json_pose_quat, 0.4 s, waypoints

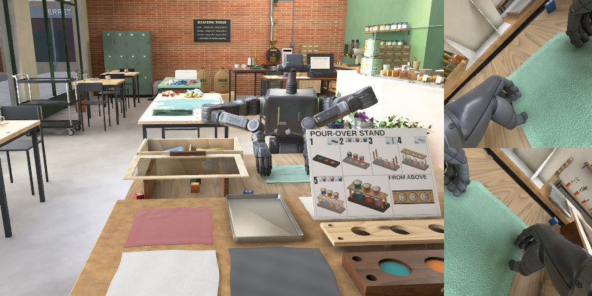R 580 -110 818, 3 2 -100, 93 36 3, 35, tips 15 21 125, 21 71 125, 4 71 125, -13 70 122, -28 75 110. L 527 88 817, 2 1 -100, -99 -16 -2, 36, tips 15 -20 124, 21 -72 125, 4 -71 125, -13 -70 122, -28 -72 109. Base. Camera 2303 -33 1391, -95 -16 -26, -16 99 0
{"right": {"position": [0.580, -0.110, 0.818], "rotation": [0.006, 0.565, 0.825, 0.016], "gripper": 0.035, "thumb": [0.015, 0.021, 0.125], "index": [0.021, 0.071, 0.125], "middle": [0.004, 0.071, 0.125], "ring": [-0.013, 0.070, 0.122], "little": [-0.028, 0.075, 0.110]}, "left": {"position": [0.527, 0.088, 0.817], "rotation": [0.010, -0.760, 0.650, -0.007], "gripper": 0.036, "thumb": [0.015, -0.020, 0.124], "index": [0.021, -0.072, 0.125], "middle": [0.004, -0.071, 0.125], "ring": [-0.013, -0.070, 0.122], "little": [-0.028, -0.072, 0.109]}, "base": [0.000, 0.000, 0.000]}

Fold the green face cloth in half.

{"right": {"position": [0.579, -0.111, 0.814], "rotation": [0.007, 0.565, 0.825, 0.016], "gripper": 0.019, "thumb": [0.015, 0.030, 0.125], "index": [0.021, 0.063, 0.125], "middle": [0.004, 0.063, 0.125], "ring": [-0.013, 0.061, 0.122], "little": [-0.028, 0.070, 0.110]}, "left": {"position": [0.526, 0.088, 0.813], "rotation": [0.010, -0.760, 0.650, -0.006], "gripper": 0.025, "thumb": [0.015, -0.025, 0.124], "index": [0.021, -0.066, 0.125], "middle": [0.004, -0.064, 0.125], "ring": [-0.013, -0.061, 0.122], "little": [-0.027, -0.064, 0.109]}}
